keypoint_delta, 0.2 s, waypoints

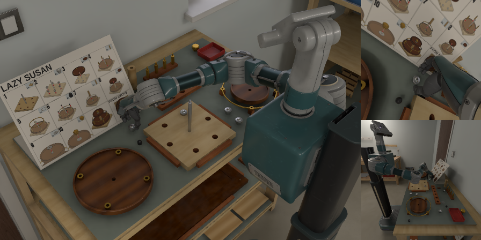R -174 1011 1012, 0 100 0, -68 0 74, 41, tips 15 18 124, 23 75 126, 6 75 126, -10 40 66, -21 39 59. Base. Camera 1066, 0 70 71, 100 0 0

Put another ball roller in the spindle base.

R501517500503501497497501504t500499500i500500500m500500500r500500500l500500500 B500500500
